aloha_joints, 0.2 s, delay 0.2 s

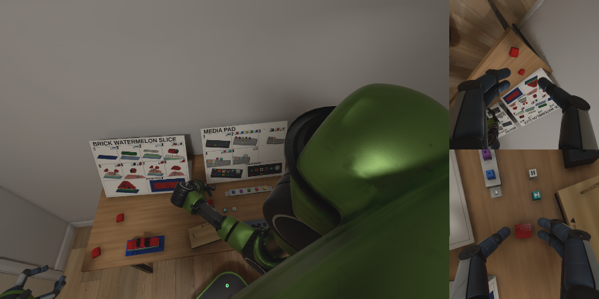R joints -10 -3 89 -43 -78 -132, 424 -268 911, -28 -28 -92, -76 65 3, 44, tips 0 -31 145, 12 30 147, -12 30 147. L joints 32 -10 106 61 -50 143, 523 310 1045, 49 -42 -77, 87 19 45, 45, tips 0 32 145, 12 -30 147, -12 -31 147. Torso joints 816. Base. Camera 88 -50 1815, 45 -42 -79, -68 -74 0
[0.557, -0.167, 1.854, 1.060, -0.864, 2.501, 0.36, 0.000, 0.032, 0.145, 0.012, -0.030, 0.147, -0.012, -0.031, 0.147, -0.173, -0.050, 1.546, -0.758, -1.358, -2.296, 0.35, 0.000, -0.031, 0.145, 0.012, 0.030, 0.147, -0.012, 0.030, 0.147, 0.816, 0.000, 0.000, 0.000]

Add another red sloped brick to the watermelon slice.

[0.557, -0.167, 1.854, 1.060, -0.864, 2.501, 0.36, 0.000, 0.032, 0.145, 0.012, -0.030, 0.147, -0.012, -0.031, 0.147, -0.174, -0.024, 1.455, -0.768, -1.312, -2.250, 0.35, 0.000, -0.032, 0.145, 0.012, 0.030, 0.147, -0.012, 0.030, 0.147, 0.816, 0.000, 0.000, 0.000]
